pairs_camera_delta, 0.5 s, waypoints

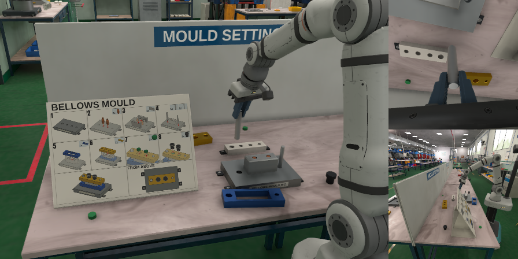R 146 -52 1110, -20 72 67, -86 20 -47, 17. Base. Camera 622, 2 -90 -43

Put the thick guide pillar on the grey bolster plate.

position x=+1 y=+71 z=-66 rotation rx=+0.1 ry=-17.4 rz=-7.9 grip=-9 | base forward=+0 left=+0 turn_left=+0.0
